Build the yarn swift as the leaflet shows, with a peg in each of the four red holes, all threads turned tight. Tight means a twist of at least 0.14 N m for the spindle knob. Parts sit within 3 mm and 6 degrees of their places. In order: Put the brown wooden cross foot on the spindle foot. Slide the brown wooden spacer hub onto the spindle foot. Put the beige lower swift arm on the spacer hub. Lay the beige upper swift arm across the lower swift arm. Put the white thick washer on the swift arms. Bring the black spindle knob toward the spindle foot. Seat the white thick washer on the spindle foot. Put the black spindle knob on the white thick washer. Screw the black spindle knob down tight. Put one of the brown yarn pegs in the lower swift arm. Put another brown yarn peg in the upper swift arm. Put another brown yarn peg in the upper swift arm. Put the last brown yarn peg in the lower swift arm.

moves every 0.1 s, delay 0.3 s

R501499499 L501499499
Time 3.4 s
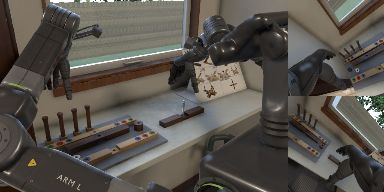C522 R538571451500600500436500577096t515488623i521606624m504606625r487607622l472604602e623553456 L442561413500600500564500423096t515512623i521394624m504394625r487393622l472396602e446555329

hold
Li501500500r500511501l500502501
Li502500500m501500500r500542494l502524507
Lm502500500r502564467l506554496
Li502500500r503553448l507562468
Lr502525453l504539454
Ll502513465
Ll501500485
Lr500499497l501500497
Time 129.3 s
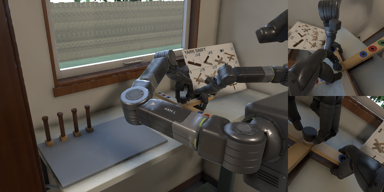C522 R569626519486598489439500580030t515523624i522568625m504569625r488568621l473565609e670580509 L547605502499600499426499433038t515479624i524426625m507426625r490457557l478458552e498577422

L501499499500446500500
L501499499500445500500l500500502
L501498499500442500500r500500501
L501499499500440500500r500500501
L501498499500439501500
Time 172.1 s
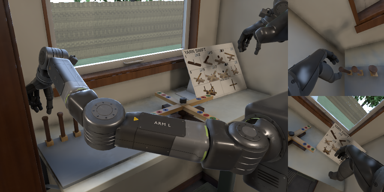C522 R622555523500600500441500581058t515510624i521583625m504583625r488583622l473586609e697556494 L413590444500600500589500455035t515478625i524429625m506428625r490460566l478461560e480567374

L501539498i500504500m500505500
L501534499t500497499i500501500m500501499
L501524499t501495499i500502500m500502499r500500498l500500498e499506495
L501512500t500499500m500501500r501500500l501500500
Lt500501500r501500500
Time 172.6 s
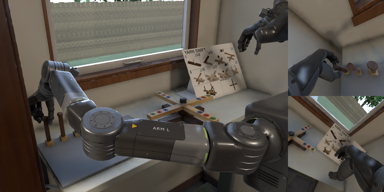C522 R622555523500600500441500581058t515510624i521583625m504583625r488583622l473586609e697556494 L413603444500600500589500455027t515474625i524432625m506432625r490460566l478461560e479573370

Lr500500501
Lt500498500i500502500m500502500
Lt500496500i500505500m500505500
hold
Lt500496500i500505500m500505500
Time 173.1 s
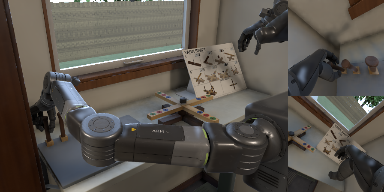C522 R622555523500600500441500581058t515510624i521583625m504583625r488583622l473586609e697556494 L413610444500600500589500455024t515473624i524434625m506434625r490460566l479461560e479574368

Lt500496500i500505500m500505500
Li500505500m500505500
Lt500499500i500505500m500505500
Lt500501500i500505500m500499500
Lt500497499i500501499m500501499
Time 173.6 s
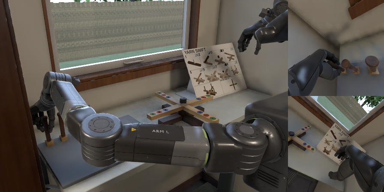C522 R622555523500600500441500581058t515510624i521583625m504583625r488583622l473586609e697556494 L413610444500600500589500455012t515467624i524441625m506441625r490460566l479461560e479574368

Lt500493498m500502498r500500498l500500498
Lm500503499r500500497
Li499501500l500500497
Li499503499r500500497
Lt500496499l500500498
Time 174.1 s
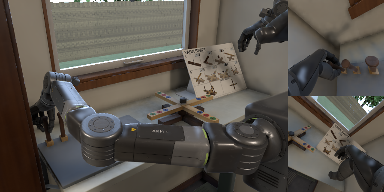C522 R622555523500600500441500581058t515510624i521583625m504583625r488583622l473586609e697556494 L413610444500600500589500455010t515467624i524443625m506442625r490460565l479461559e479574368

Li500503499r500499498l500499498
hold
L501495499
L501488499
L501477500
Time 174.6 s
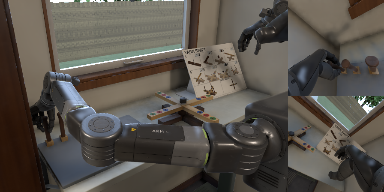C522 R622555523500600500441500581058t515510624i521583625m504583625r488583622l473586609e697556494 L413610444500600500589500455009t515467624i524443625m506442625r490459561l479460556e479574368

L501466500
L502454500
L503445500
L508441503
L518442508500501500500e507471516
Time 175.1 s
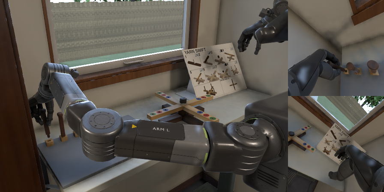C522 R622555523500600500441500581058t515510624i521583625m504583625r488583622l473586609e697556494 L413600444500600500589500455009t515467624i524443625m506442626r490459561l479460555e479572370

L531454514500502500500e505478510
L544470520500503500500e503486503
L553486525500504500500
L556497526499505500500
L556501527500505500500
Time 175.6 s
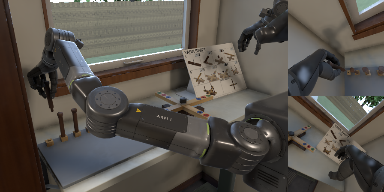C522 R622555523500600500441500581058t515510624i521583625m504583625r488583622l473586609e697556494 L421576448500600500589500454009t515467624i524443625m506442626r490459561l479460555e481561376

L556504527500504500500
L556504527500504499500e502497510
L557503527500504499500
L556502526500504499500
L557503527500504500500
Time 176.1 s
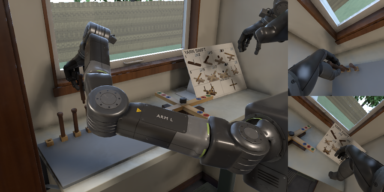C522 R622555523500600500441500581058t515510624i521583625m504583625r488583622l473586609e697556494 L448575461499600500585501447009t515467624i524443625m506442626r490459561l479460555e481561377

L557503527500504500500e506495523
L557503527500505499500e508492525
L556503526500505499500
L556503526500504499500
L556503526500504500500t501495499m500504498
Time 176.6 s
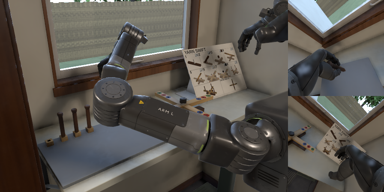C522 R622555523500600500441500581058t515510624i521583625m504583625r488583622l473586609e697556494 L475577474499600500581501442009t515467624i524443625m506442626r490459561l479460555e483558386

L555503526500504500500e517492535
L556503527500504500500e520491536
L555503526500504499500e522492536
L555502526500504499500e524493535
L556503526500505500500
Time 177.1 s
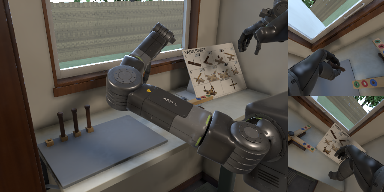C522 R622555523500600500441500581058t515510624i521583625m504583625r488583622l473586609e697556494 L502579488500600500577500436009t516467624i524443625m507442625r490459561l479460555e489555401

L555503526501504500500
L555503526501504500500
L555503526501504500500
L556503525500505500500e540495533
L555503525500504500500
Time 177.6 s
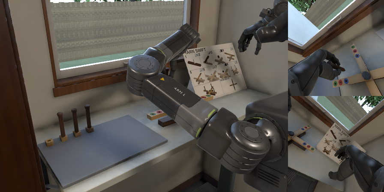C522 R623555523500600500441500581058t515510624i521583625m504583625r488583622l473586609e697556494 L530581501500600500572500431009t516467624i524443625m507442625r490459561l479460555e502552419

L555502526501504500500
L555503526501504499500e548495525
L555503525501504499500e552491521
L548502522501504500500
L537501516
